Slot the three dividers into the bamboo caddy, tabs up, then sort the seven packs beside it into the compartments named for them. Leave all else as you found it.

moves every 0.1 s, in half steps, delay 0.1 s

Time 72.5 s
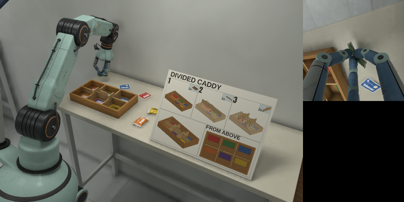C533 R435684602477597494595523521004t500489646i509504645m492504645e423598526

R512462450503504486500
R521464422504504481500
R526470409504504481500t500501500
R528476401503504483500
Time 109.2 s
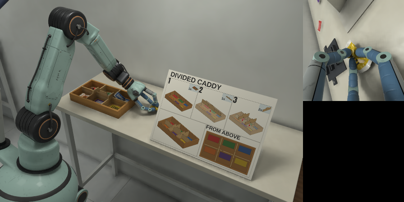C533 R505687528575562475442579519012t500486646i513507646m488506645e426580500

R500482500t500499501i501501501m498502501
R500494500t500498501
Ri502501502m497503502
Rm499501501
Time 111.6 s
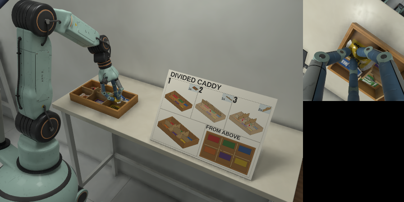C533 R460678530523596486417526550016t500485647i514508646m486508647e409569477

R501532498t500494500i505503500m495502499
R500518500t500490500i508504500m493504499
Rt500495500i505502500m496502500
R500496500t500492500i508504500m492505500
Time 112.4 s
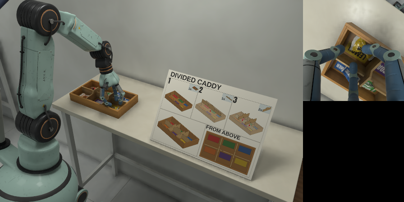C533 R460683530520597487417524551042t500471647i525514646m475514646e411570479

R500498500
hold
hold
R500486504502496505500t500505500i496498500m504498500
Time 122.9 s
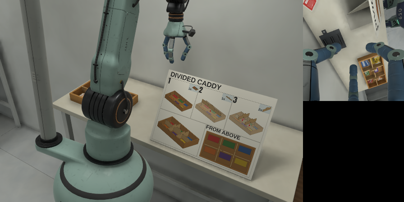C533 R527624524501598481402498482056t500464647i531518647m469518647e484536466

R588498460479472490500
R591510460479470490500
R591524460478470492500
R588534463478472492500
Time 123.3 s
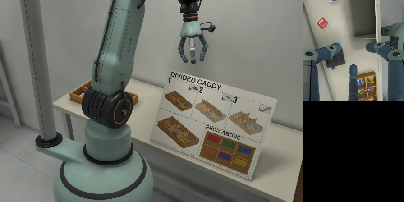C533 R549624514514593467409499459056t500464647i531518647m469518647e491539470

R585546463478472492500
R583554466478470492500
R577562466480470493500
R572568470478470494500
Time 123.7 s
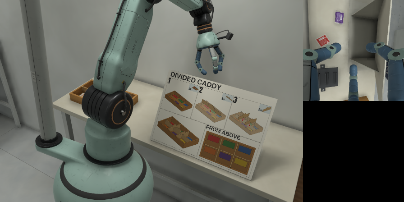C533 R565632507525587457418496443056t500464647i531518647m469518647e497543474

R569574473478470494500
R566578476480470496500
R561580476481470494500
R554582478480470496500
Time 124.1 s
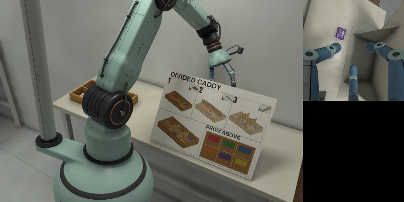C533 R583649500539578450433486427056t500464647i531518647m469518647e508553481

R548582481481470497500
R544578483481470497500
R539576483481470497500
R533574486481470497500
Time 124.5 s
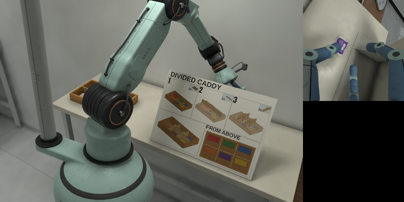C533 R593663496550570449448477418056t500464647i531518647m469518647e514560486

R529570488482470500500
R525566490482472500500
R518558492486478501500
R511548494492484503500
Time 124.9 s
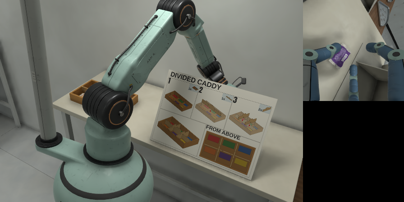C533 R600679493562562451468464413056t500464647i531518647m469518647e522572491

R504526495495492503500
R500510497499496502500
hold
hold
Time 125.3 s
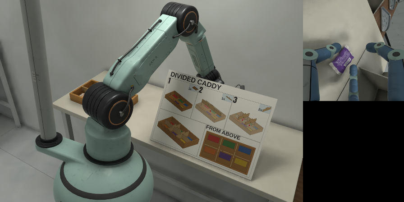C533 R601684492563562453473460412056t500464647i531518647m469518647e524574491

R497506492500502500500
R493514483500504500500
R493520483500504500500
R494524489500504500500
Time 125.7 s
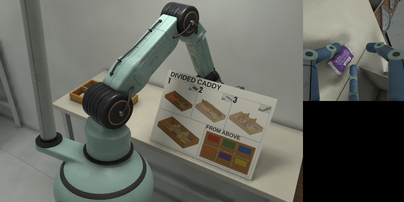C533 R601685490563562452472460412056t500464647i531518647m469518647e524574491

R497524495
R498520499t500506500i495497500m506497500
R500514500t500512500i490494500m511494500
R499508502t500513500i490494500m511494500
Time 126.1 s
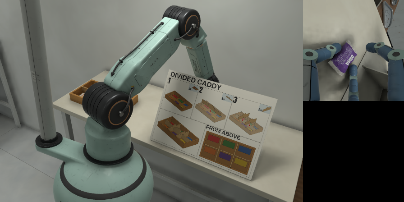C533 R600691489562562451471460413050t500468647i529517647m472516647e526578492

R499506502t500513500i489494500m511493500
R499504502t500503499i497498499m504497498
R499502502t500504498i495497498m506496497
R499502502t500504498i495497498m506496497
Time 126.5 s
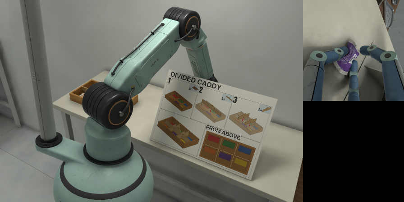C533 R600692489562562451471460413027t500480647i519511647m481511647e526579493

R497504500m505497499
R497504503
hold
R499502502
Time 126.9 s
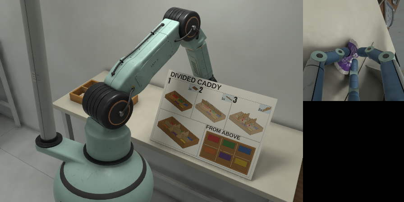C533 R599692489562562451471460413018t500483645i514508645m486509645e526579493

R497504500
Rt500501500
hold
R500502500
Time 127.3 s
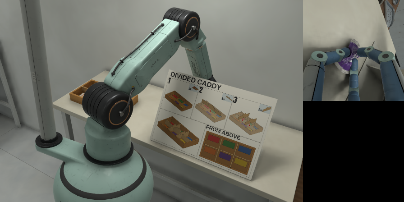C533 R599693490562562451471460413016t500484645i514508645m487509645e526579493

hold
R500500500
R500494500
R500484500
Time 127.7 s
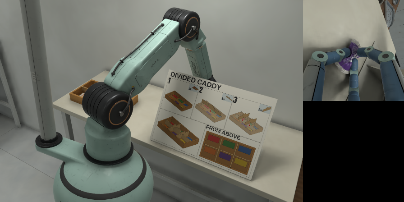C533 R599693490562562451471460413016t500484645i514508645m487509645e526579493

R500472500t500501500
R500466500m501499500
R500466500
R500470500
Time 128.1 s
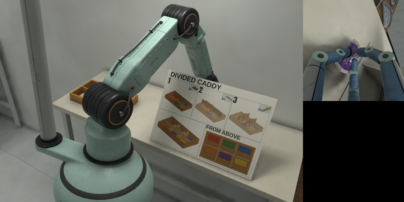C533 R599688490562562451471461413016t500484645i514508645m487508645e524575492

R500482500i499499500
Rt500501500m501499499
hold
hold
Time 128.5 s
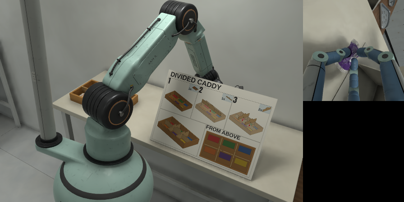C533 R599683490562562451471460413015t500484646i513508645m487508645e523572491

Rm501499500
hold
Rt500501500
hold
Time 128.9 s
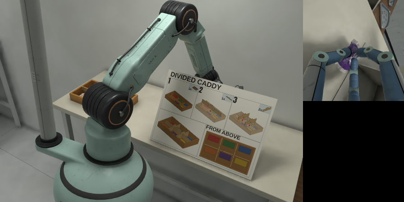C533 R599684490562562451471460413014t500484646i513507645m488508645e523572491

Ri499500500
Rt500502499m501498499
hold
hold
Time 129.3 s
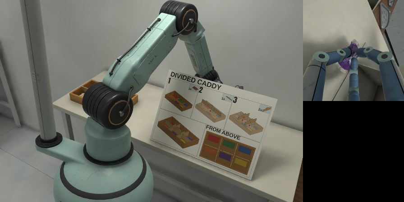C533 R599684490562562451471460413013t500485646i513507645m488508645e523572491

Rt500501500
hold
hold
Rm502499500
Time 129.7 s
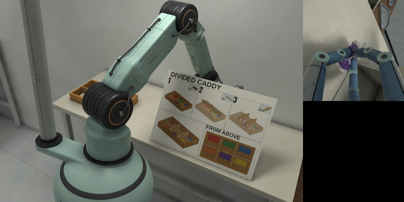C533 R599684490562562451471460413012t500486646i512507645m488507645e523572491

hold
Ri499499500
hold
Rt500502499
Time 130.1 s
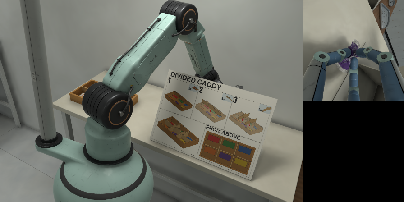C533 R599684490562562451471460413011t500486646i512507645m489507645e523572491

hold
hold
Rt500501500
hold
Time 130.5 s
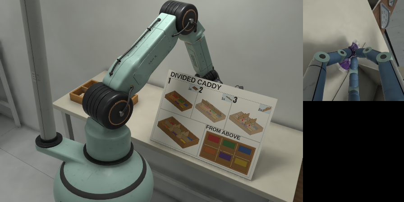C533 R599684490562562451471460413010t500487645i511507645m489507645e523572491

hold
hold
Rm501499499
hold
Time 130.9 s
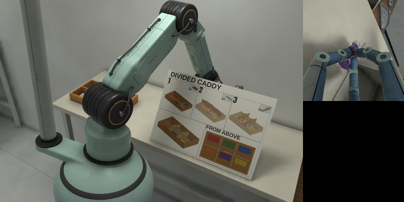C533 R599684490562562451471460413010t500487646i511507645m489507645e523572491

hold
Rm501499500
hold
hold
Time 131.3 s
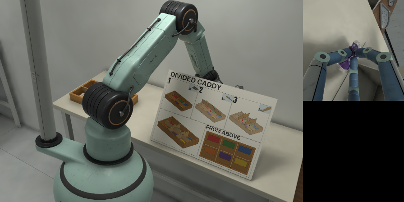C533 R599684490562562451471460413010t500487646i511507645m490506645e523572491

hold
Ri499500500
hold
hold
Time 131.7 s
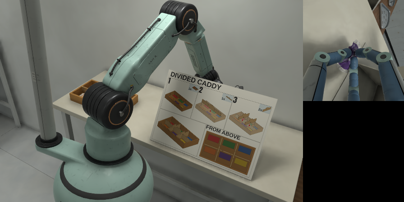C533 R599684490562562451471460413009t500487646i511507645m490506645e523572491

hold
Rt500501500
Ri501500501
hold
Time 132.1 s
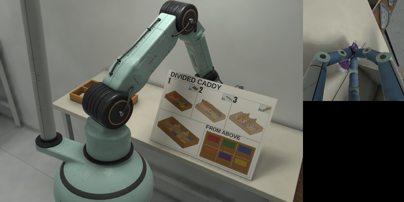C533 R599684490562562451471460413009t500487646i511507645m490506645e523572491

hold
Rm499500500
Ri501500500
hold
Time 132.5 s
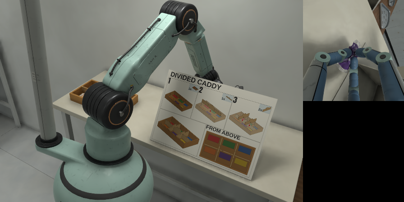C533 R599684490562562451471460413010t500487646i512507645m489507645e523572491

Rt500499500
Ri501501501m500500501
hold
Rt500501500
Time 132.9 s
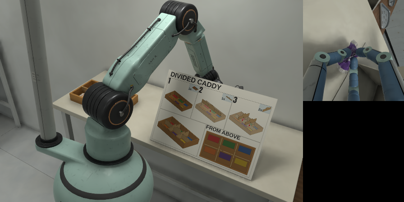C533 R599684490562562451471460413012t500486646i513507646m488507646e523572491

Rt500501500
hold
hold
hold
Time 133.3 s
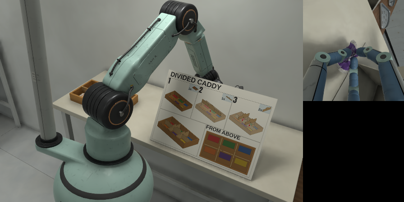C533 R599684490562562451471460413012t500487646i513508646m488507646e523572491

hold
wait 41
R488488508503500500500
R471476518506500502500
R450470530512506505500
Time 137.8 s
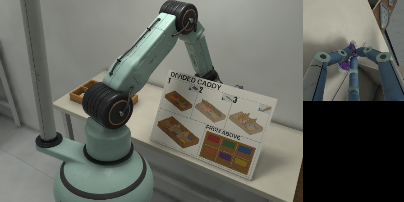C533 R597682491562562452471462412012t500487646i513508646m488507646e520569490

R432472539515510508500
R419476544515508508500
R411480544513506509500
R407482543511504509500
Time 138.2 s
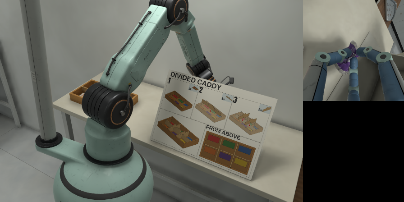C533 R584677498557569455468468411012t500487646i513508646m489507646e513563491

R406484540509502511500
R409486537508500509500
R410486533508498509500
R414488531505498510500
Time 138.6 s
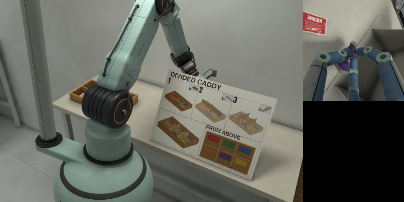C533 R562673508552576461470474408012t500487646i513508646m489507646e499555490

R417490528505496510500
R418490527505496510500
R420490525505496510500
R420492525505494510500
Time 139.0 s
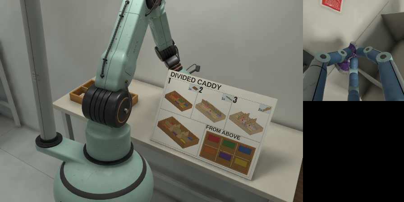C533 R546671514549580465474475407012t500487646i513508646m489507646e492551490

R417492526505494510500
R411492526503492508500
R403492526505492510500
R400492527505492510500
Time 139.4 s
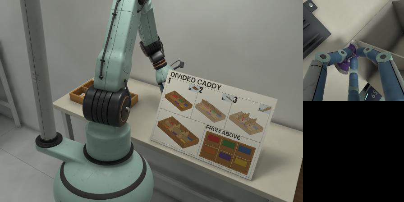C533 R527670519546584470480477405012t500487646i513508646m489507646e484548488

R400492527505490510500
R400492527506490511500
R397494527506492511500
R398494525506492511500
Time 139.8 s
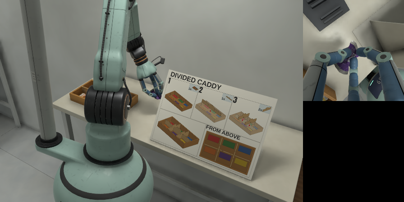C533 R505668525542588477489480403012t500487646i513508646m489507646e475545486

R400494527505492512500
R398496525505492512500
R400498527505494512500
R400498527505496512500
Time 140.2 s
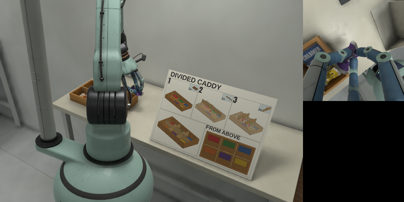C533 R481667531536592484497484401012t500487646i513508646m489507646e465544485

R400498527505498512500
R401502525505500512500
R400504527505502515500
R403508526502508515500
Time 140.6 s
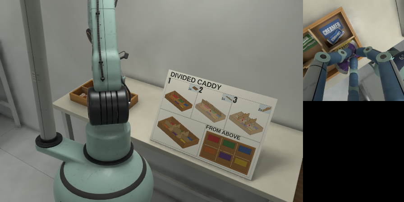C533 R459667537528595488499488401012t500487646i513508646m489507646e458546487

R413512527501512514500
R432520523
R454522516499500504500
R478516507499498502500
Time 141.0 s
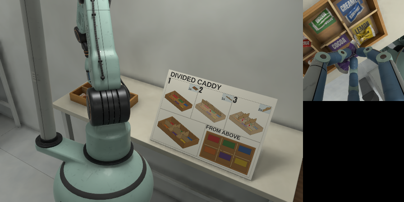C533 R442670542521597487495488401012t500487646i513508646m489507646e452550492

hold
hold
hold
hold
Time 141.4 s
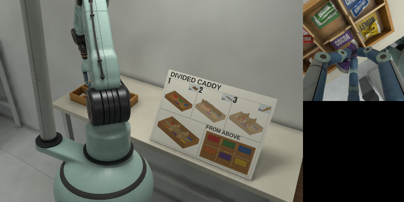C533 R440671542521597487495487401012t500487646i513508646m489507646e452551493

hold
hold
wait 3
R500514500
R500528500
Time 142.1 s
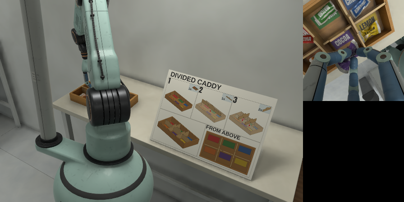C533 R440671543520597487495487401012t500487646i513508646m489507646e452551493

R500540500
R500542500501500498500
R500542500
R500534500
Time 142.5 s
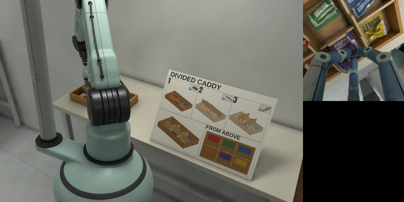C533 R440680543521597487495488401012t500487646i513508646m489507646e450555497

R501522498502500501500t500497501i502501500m497501500
R500506500t500492501i506503500m493504500
Rt500489500i508505500m491505500
Rm492504500
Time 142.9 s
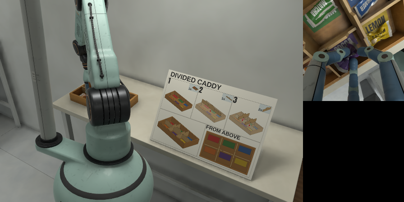C533 R440684543521597488495488401021t500482647i516509646m485509646e449557499

hold
hold
hold
Rt500496500i504502500m496502500
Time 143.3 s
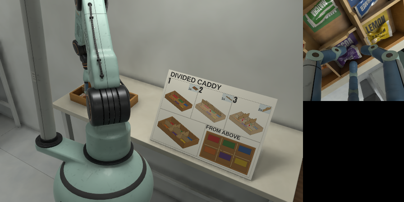C533 R440684543521597488495488401034t500475646i521513646m478512646e450557499

R500494500
R500490500t500496500i504502500m496503500
R500488500
R500490500m499501500
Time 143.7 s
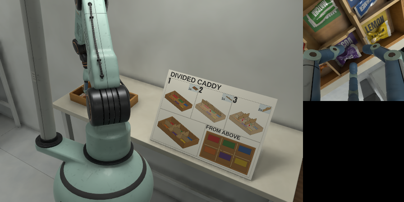C533 R440682543521597488495488401043t500471646i525515646m474515646e450556498

R500494500
hold
hold
R504486501502504504500
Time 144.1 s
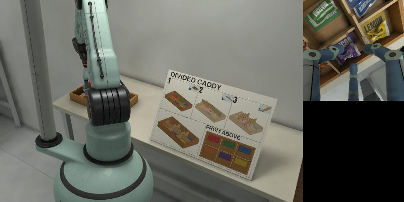C533 R440681542521597488495488401044t500471646i526515646m474515646e450555498

R513474501502512510500t500493500i506503500m495503500
R533472499502520513500t500491500i507504500m493504500
R551478497504528514500
R566484497504532514500
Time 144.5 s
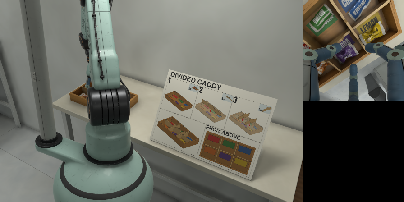C533 R446676542510599488482490402058t500463646i532518647m468518647e457551494

R574490498502534513500
R582494497502536510500
R586496496502536510500
R589496493502536507500
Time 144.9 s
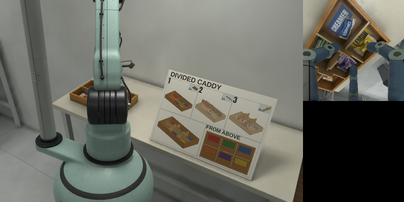C533 R461674542500599488461489409060t500462646i533519647m467519647e466548491

R590498494503536505500
R594500492503538505500
R593502491503538505500
R594502489503538503500
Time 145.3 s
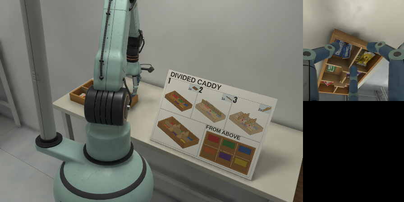C533 R483674540491599493435488425060t500462646i533519647m467519647e479547488

R594504489503536503500
R596504491505536504500
R597504489506536502500
R597506486506536502500
